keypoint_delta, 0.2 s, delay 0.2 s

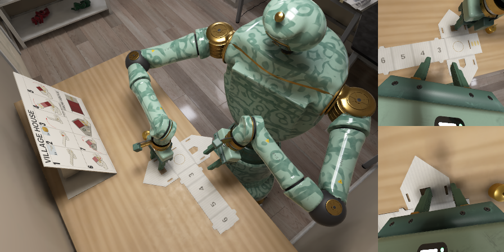R -128 917 394, -19 97 -14, -58 0 81, 47. L 69 827 364, -56 82 -12, -21 0 98, 50. Base. Camera 931, 0 85 52, 100 0 0

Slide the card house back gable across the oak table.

R497497498497499504504499494 L500500500 B500500500
